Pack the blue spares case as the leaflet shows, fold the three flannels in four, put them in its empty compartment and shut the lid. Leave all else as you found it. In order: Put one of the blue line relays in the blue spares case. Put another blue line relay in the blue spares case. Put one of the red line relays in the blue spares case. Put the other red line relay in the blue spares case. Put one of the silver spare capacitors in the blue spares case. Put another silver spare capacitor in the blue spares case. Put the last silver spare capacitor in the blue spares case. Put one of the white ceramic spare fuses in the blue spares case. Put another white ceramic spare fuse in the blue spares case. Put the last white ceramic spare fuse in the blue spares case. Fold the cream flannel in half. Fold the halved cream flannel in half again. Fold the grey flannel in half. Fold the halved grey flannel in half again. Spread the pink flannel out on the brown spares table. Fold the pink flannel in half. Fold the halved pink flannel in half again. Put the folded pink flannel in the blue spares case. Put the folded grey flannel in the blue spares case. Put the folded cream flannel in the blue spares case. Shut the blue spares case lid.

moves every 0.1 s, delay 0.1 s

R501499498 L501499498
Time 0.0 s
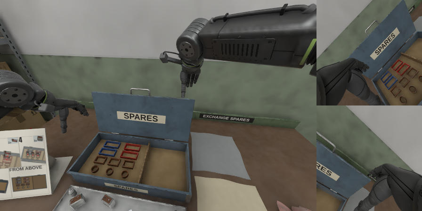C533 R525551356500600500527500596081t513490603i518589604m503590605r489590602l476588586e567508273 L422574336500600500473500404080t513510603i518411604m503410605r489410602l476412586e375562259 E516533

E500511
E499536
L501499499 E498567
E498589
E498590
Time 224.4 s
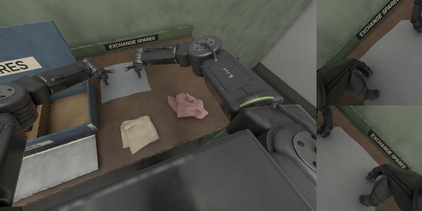C558 R469633389500600500465500594041t512513604i520566605m505566605r492534555l482533550e537560329 L423633374500600500534500406041t512487604i520434605m505434605r492466555l482467550e411561284 E480558

R500503499 L500503498
R500504499 Lm500500501
hold
R500503499
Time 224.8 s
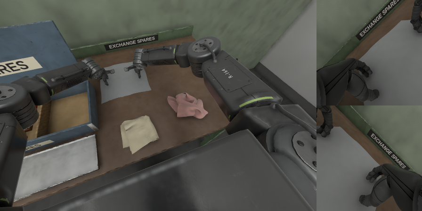C558 R469633390500600501465499594041t512512604i520566605m505566605r492534555l482533550e536561330 L423633375500600500534500406041t512487604i520434605m505434605r492466555l482467550e411562285 E480558

hold
Rm500499501
L501504498m501500501
R500502499t501501501
L501503498
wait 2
Rt501506500i500495500m500494500 Lt500495500i500505499m500505500
Li500505500
R501502499i500495500 Li500505500
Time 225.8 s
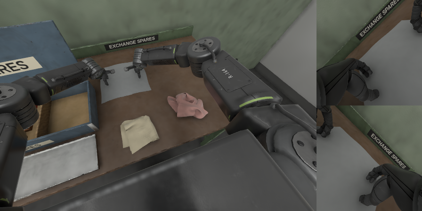C558 R469633390500600500465500594037t512514605i520564605m505563605r492534555l482533550e536561330 L423633375500600500534500406036t512485604i520436605m506436605r492466555l482467550e411562285 E480558

R501502499t501506500i500495500m500495500 Lt500496500i500504500m500505500
Rt500506499i500495500m500495500 L500503499t500496500i500505500m500505500
Rt500507499i500495500m500495500 Li500505500
Ri500495500m500495500 Lt500496500i500505500m500504500
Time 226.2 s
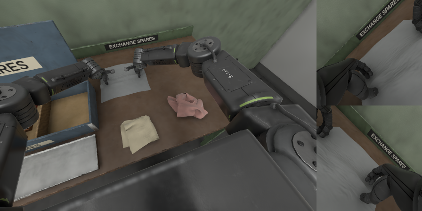C558 R469633389500600500465500594028t512517605i520558605m505558605r492534555l482533550e536561330 L423633375500600500534500406029t512482604i520441605m506441605r492466555l482467550e411562285 E480558

Rt500505500i500495500m500495500 Lt500496500i500505500m500504500
Rt500504500i500495500m500495500 Lt500496500i500505500m500504500
Rt500504500i500495500m500495500 Lt500496500i500505500m500504500
Rt500504500i500495500m500495500 Lt500496500i500505500m500504500
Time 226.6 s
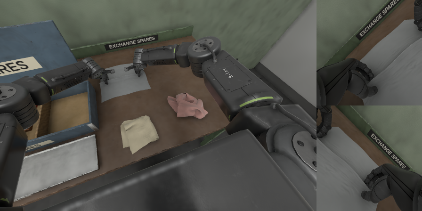C558 R469633389500600500465500594015t512523604i520552605m505551605r492534555l482533550e536561330 L423633375500600500534500406019t512479604i520447605m506447605r492466555l482467550e411562285 E480558

R500503499t500505500i500495500m500495500 Lt500495500i500505500m500504500
Rt500505500i500495500m500495500 Lt500495500i500505500m500504500
Rt500505500i500495500m500495500 Lt500495500i500505500m500504500
R501502499t501505500i500495500m500495500 Lt500495500i500505500m500504500
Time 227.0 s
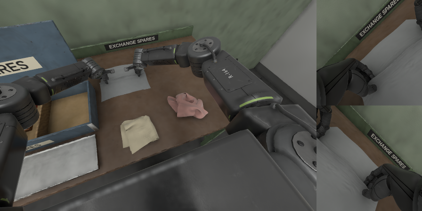C558 R469633390500600500465500594006t512527605i520546605m505546605r492534555l482533550e536561330 L423633375500600500534500406011t512475605i520452605m506451605r492466555l482467550e411562285 E480558

Rt501506500i500495499m500494500 Lt500495500i500505500m500504500
Rt501507499i500494498m500494499 Lt500495500i500505499m500505500
R501503499t500507499m500499499 Lt500494500i500506499
Rt502517494i497492497m499493496r500500499 Lm500505500
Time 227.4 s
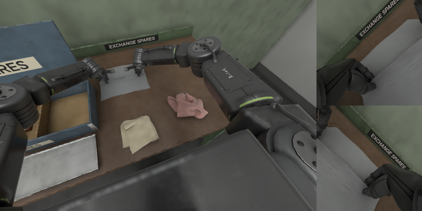C558 R469633390500600501465500594000t512529606i521542606m506542606r492534555l482533550e536561330 L423633375500600500534500406002t512471605i520457606m506456605r492466555l482467550e411562285 E480558

Rt503530486i494487494m498486491r500500498l500500498 Lt500498499m499505500
Rt505538478i492482491m497481488r500500497 Lt501482494i496508497m499508496r500500499
Lt503468486i494513494m498514492r500500498l500500498
Rr500500498l501500498 L500503498t506459477i492518490m497517488r500500497
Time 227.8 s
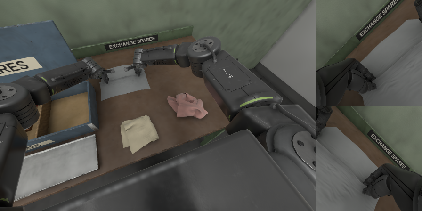C558 R469633389500600500465500594000t512530605i521541605m505542606r492534553l482533548e536561330 L423633375500600500534500406000t512471606i520460605m506459606r492466555l482467550e411562285 E480558

Rt506538477i493482490m497480487r500500498 Ll501500498
Rr500500498l501501498 Lr500500498l501500498
R501502500r500500498l500500498 Lr500500498
Rr500500498l500500498 Lm497518488r500500498l500500498
Rt506538478r500500498l500500498 Lr500500498l500500498
R501503499r500501498 Lr500500498
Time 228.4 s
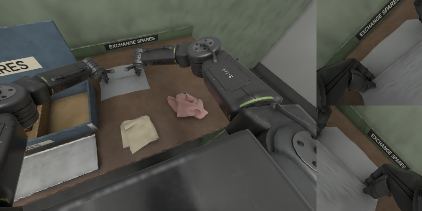C558 R469633390500600500465500594000t512530605i521541605m506542606r492533549l482533544e536560330 L423633375500600500534500406000t513470605i521459605m506459606r492467550l482467545e411561285 E480558

Rl500501499 Lt505460477r500500498l500499498
R501502499 Lr500499498
Rr499501499
Rl500501499 L500504499l500499499
R501503499 Lr499499499
Rr500501499 L500503499
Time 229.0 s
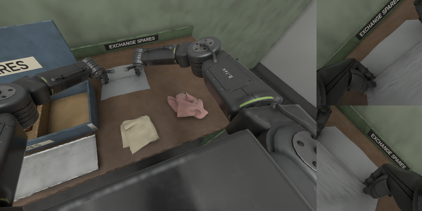C558 R469633390500600501465500594000t512530605i521541605m506542606r491535547l482535543e536561330 L423633375500600500534500406000t515468605i521459605m505461604r492466548l482466543e411561285 E480558

Ll500499500
Lr500499499
Rr500501500
hold
Lr500499500
hold
R501499499 L501499499
R501495500 L501495499
R500488500 L501488499
R500481499500501500500 L501480498m498515490
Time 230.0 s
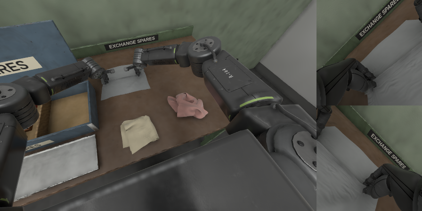C558 R469632389500600500465500594000t512530605i520541605m506542606r492536547l482535543e537560330 L423633375500600500534499406000t515468605i521459605m505462604r492464547l482465543e411561284 E480558

R501474498 L500474497
R501471499 L501471497
R501470500 L501470498
R500470500 L501470498
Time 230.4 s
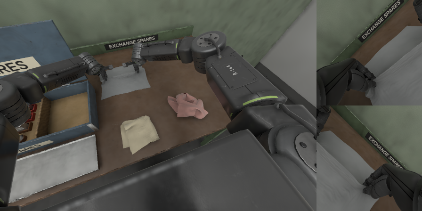C558 R469626389500600500466500594000t512530605i520541605m506542606r492536547l482535543e539556330 L423626374500600500534500406000t515468605i522459605m505462604r492464547l482465543e409557283 E480558

R501470499e503483501 L501470498500500501500e497482498
R501470498500500501500 L501469497
R501469497 L501469496501500501500
R502470496501500501500 L501470495502500501500
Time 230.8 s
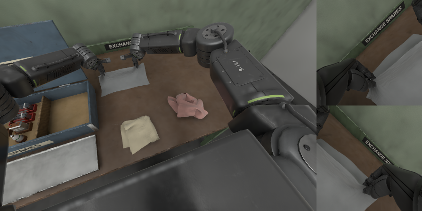C558 R469616389500600500466500594000t512531605i520541605m506542606r492536547l482535543e541551330 L423616374500600500534500406000t515468605i522459605m505462604r492464547l482465543e407551282 E480558

R502470496502500501500 L502469495503500501500
R502470495503500501500 L502470494503500501500
R503471493504500501500 L503471491503500501500
R504473489504500501500 L504474487503500501500
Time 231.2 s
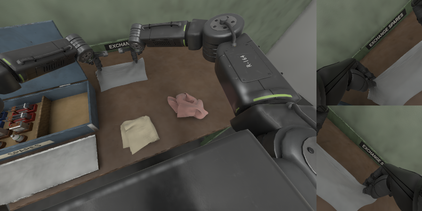C558 R469607389499600502466497594000t512531605i520541605m506542606r492536547l482535543e544546330 L424606373499600503534503406000t515468605i522459605m505462604r492464547l482465543e404546280 E480558

R505478486503500501500e512485499 L506479484503500501500e491485491
R505483485503500501500 L506484483503500501500
R505489486 L505490485
R504493489t506538478 L504493488502500501500
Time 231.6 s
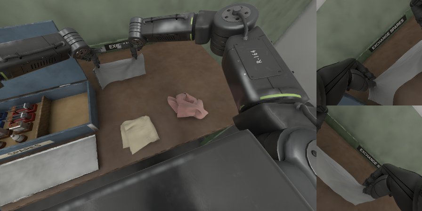C558 R470599385497600506466493594000t512531605i520541605m506542606r492536547l482535543e548541330 L425599369497600506534507406000t515468605i522459605m505462604r492464547l482465543e400541277 E480558

R503496492501500500500 L503496492
hold
hold
hold
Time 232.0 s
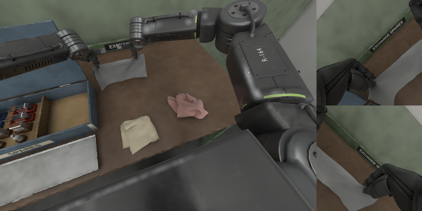C558 R471597382497600508466492594000t512531605i520541605m506542606r492536547l482535543e550539330 L426597366496600508534509406000t515468605i522459605m505462604r492464547l482465543e398540275 E480558

hold
hold
hold
hold
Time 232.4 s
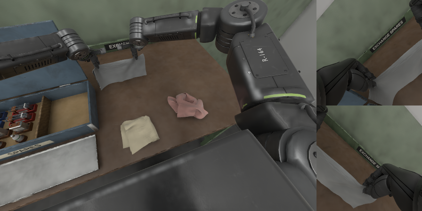C558 R471597382497600508466492594000t512531605i520541605m506542606r492536547l482535543e551539330 L426597366497600508534509406000t515468605i522459605m505462604r492464547l482465543e398540275 E480558

hold
hold
hold
hold
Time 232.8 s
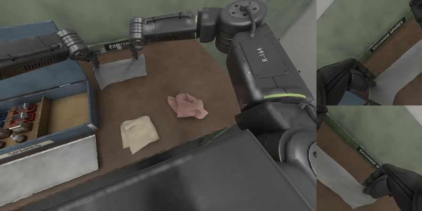C558 R471597382497600508466492594000t512531605i520541605m506542606r492536547l482535543e550539330 L426597366497600508534509406000t515468605i522459605m505462604r492464547l482465543e398540275 E480558

R501501497 L501501497
R502502494 L502502494
R504505489501500501500 L504505489501500500500
R505506485 L505506485
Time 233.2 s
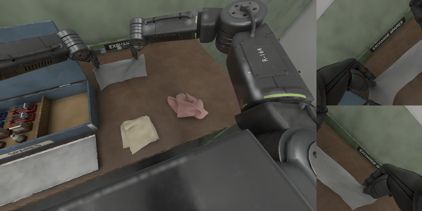C558 R471598382497600508466492594000t512531605i520541605m506542606r492536547l482535543e551540330 L426598365497600508534509406000t515468605i522459605m505462604r492464547l482465543e398540275 E480558

R507508482502500501500 L506508482502500500500
R507509481 L507509481
R507510480 L507511480502500501500
R508511480501500501500e509501499 L507511480
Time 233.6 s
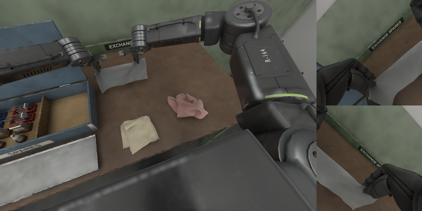C558 R473600377496599510467489594000t512531605i520541605m506542606r492536547l482535543e554540330 L428600361497599510534510406000t515468605i522459605m505462604r492464547l482465543e396541273 E480558

R508511480502500501500e508502499 L507511479502500501500e494503495
R508511479 L508511479
R507511480 L507511479
R507512480501500500500 L507512480501500500500
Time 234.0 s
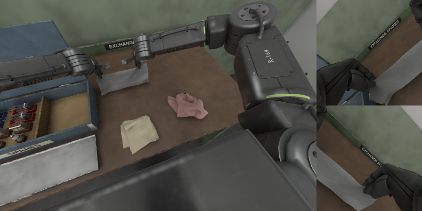C558 R476604370495599512467487593000t512531605i520541605m506542606r492536547l482535543e558542330 L431604353495599512534513407000t515468605i522459605m505462604r492464547l482465543e393542270 E480558

R507513481502500500500 L507513481502500501500
R507513481503500501500 L507513481503500501500
R507514481 L507514481
R507514481502500501500 L507514481502500501500
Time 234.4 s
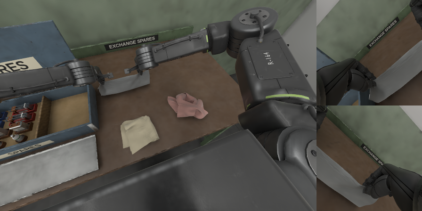C558 R478608365495599514467485593000t512531605i520541605m506542606r492536547l482535543e560544330 L433608348495599514534515407000t515468605i522459605m505462604r492464547l482465543e391544269 E480558

R506515481502500501500 L506514482502500501500e499507499
R506514482e502508500 L506514482502500501500
R506514482502500501500 L506515482502500501500
R507514482502500500500 L507514481502500501500
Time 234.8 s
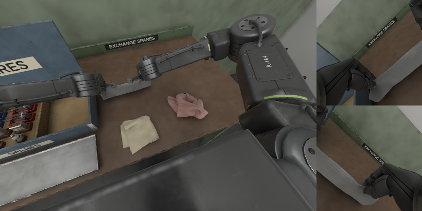C558 R480613358494598516467482593000t512531605i520541605m506542606r492536547l482535543e562547330 L435613342494598517533518407000t515468605i522459605m505462604r492464547l482465543e390547268 E480558

R507514481502500500500 L507515481502500501500
R507514481502500501500 L507514481502500501500
R507515481502500501500 L506514482502500500500
R507515482503500501500 L506514482502500500500
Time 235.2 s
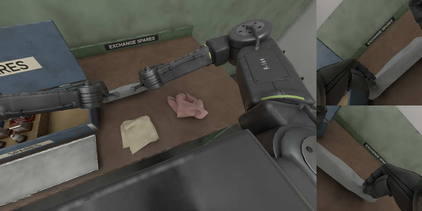C558 R482618353493598518467480592000t512531605i520541605m506542606r492536547l482535543e563550330 L437618337493598519533520408000t515468605i522459605m505462604r492464547l482465543e390550267 E480558

R506515481 L507515482502500501500
R506514482502500501500e500509500 L507514482502500501500
R506514481502500501500 L507515481502500501500
R507514482 L506514481503500501500e501511500
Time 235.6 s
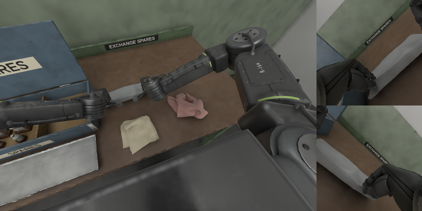C558 R484622348492597521467478592000t512531605i520540605m506542606r492536547l482535543e563554329 L439623331492597521533522408000t515468605i522459605m505462604r492464547l482465543e389554267 E480558

R506514482502500500500 L506514481
R507514482502500500500 L507514482503500501500
R506513483502500501500 L506513484
R505511486502500501500 L505511486
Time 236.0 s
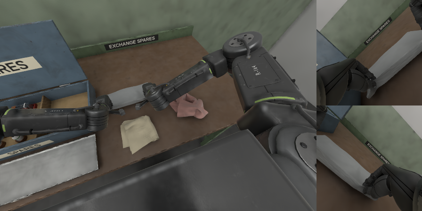C558 R486627342492597523467475591000t512531605i520541605m506542606r492536547l482535543e563557329 L441627326491597524533525409000t515468605i522459605m505462604r492464547l482465543e389558267 E480558

R504509489 L504508489501500500500
R503507491501500500500 L503507491501500500500
R502504494501500500500
hold
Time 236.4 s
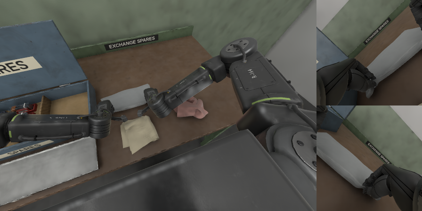C558 R487630338491596525468473591000t512531605i520540605m506542606r492536547l482535543e563561329 L442630322491596525533527409000t515468605i522459605m505462604r492464547l482465543e389561266 E480558

hold
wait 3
Rt505534482i495486493m498484489r500500501l500500501 L501499499t503466481i493516492m499510492
R501498499499500500500t503515493i499501499m499499496l501499502 L501498499499500500500t500485493i499499500m500495499r500500502l501502502
R501496499498500499500t501491499i501519501m500517499r500498504l501499504 L501497498498500500500t498510499i500484500m501478501r500503505l501502505
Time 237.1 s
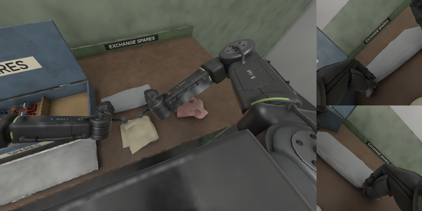C558 R487631338491596525468473591000t512531605i520541605m505542606r492536547l482535543e563562329 L442631321491596525533527409000t515468605i521458605m505462603r492464547l482465543e390562266 E480558

R501495498497500499500t501481500i501523500m500523499r500498507l501498506 L501496498497500499500t498520500i499478500m501474502r500502507l501502506
R501495498497500499500t500476500i500522499m500523500 L500495498497500499500t497525500i499478498m500474501
R500494498497500499500t500486500i499512499m500511500 L500494498497500499500t499515500i498487499m500488500r500500504l500500502
R500494498497500499500i499504500m500503500r500500502l500500501 L500494498497500499500t500505500i499496500m500496501r500500502l500500501
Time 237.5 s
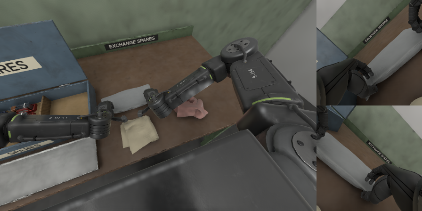C558 R487630337492597523468476591033t513517604i521562605m505563605r492534553l483533549e563561329 L443630321491597523533524409032t513483605i521438606m505437605r492466554l483467549e389561266 E480558

R500493498497500499500l500500501 L501494498497500499500
R501494498497500499500t500501500 L501494498497500499500m500501500
R501494498497500499500t500501501e500491501 L501493498497500499500t500499500
R501494498497500499500 L501494498
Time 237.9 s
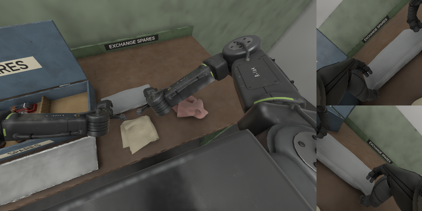C558 R487628337493598520467479592042t513512604i520566605m505566605r492534555l482532550e564559329 L443628320492598519533521408042t513488605i520434606m505433606r492466555l482467550e389559266 E480558

L501495499498500499500
R501496498498500499500 L500496499
R501497499 L500497499
L500498499499500500500e500496501
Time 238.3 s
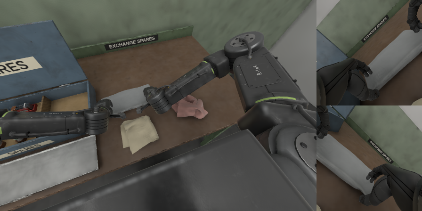C558 R488627336494598517467482593041t513513605i520566605m505566605r492534555l482532550e564557329 L443627320494598517533518408041t513487605i520434606m505434605r492466555l482467550e388558266 E480558

Le501496502
R500499499
hold
hold
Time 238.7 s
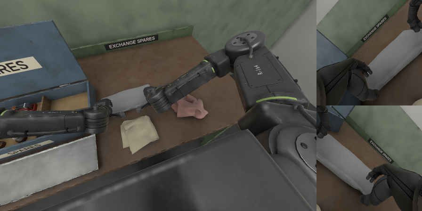C558 R488626336494599516467483593041t513513605i520566605m505566605r492534555l482532550e564556329 L443627320494599516533517407041t513487605i520434606m505434605r492466555l482467550e389557266 E480558

R500494500498498499500 L500494501498502499500
R500488500497495498500 L499487503496505499500
R499479500494491497500 L497478508494509498500
R498474500492487497500 L497473512492513498500
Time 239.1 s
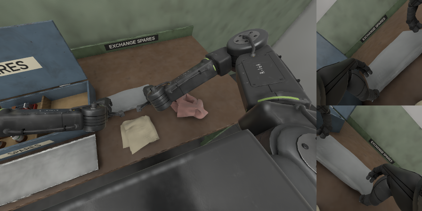C558 R488624336495599513463486592041t513513605i520566605m505566605r492534555l482532550e566553329 L442624321495599512529513405041t513487605i520434606m505434605r492466555l482467550e387554265 E480558

R496475499493483497500 L497475514493517498500
R495481499495479498500e513478496 L498481514495520499500e494476490
R495488498497477498500 L499488512496523499500
R495491499498476499500 L499492512497524500500
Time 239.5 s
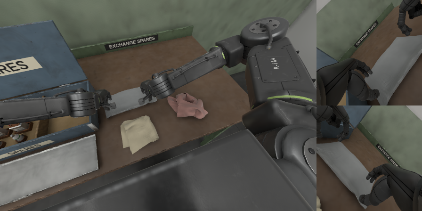C558 R486617336497600506446493584041t513513605i520566605m505566605r492534555l482532550e569547328 L442617325498600506512507401041t513487605i520434606m505434605r492466555l482467550e385547262 E480558

R494493499499476499500 L499494513498524500500
R494494499499477499500 L499494514499524500500
R494495498499477499500 L499494514499524500500
R493494498499476499500e498482498 L498493515499523500500
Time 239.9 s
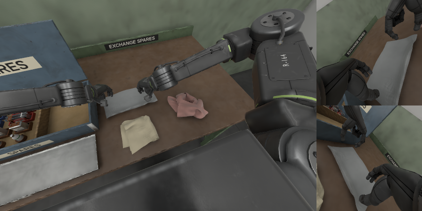C558 R484615336497600503426496567041t513513605i520566605m505566605r492534555l482532550e573543327 L441615329500600504485504401041t513487605i520434606m505434605r492466555l482467550e385542260 E480558

R493494498499476498500e495480499 L498494515498523500500
R493493498499476498500e494482499 L499494515498523500500e508486509
R493493499499477499500e494487500 L499493516499524501500e508494510
R493494498499477499500e494491500 L499493516499524501500e504503508
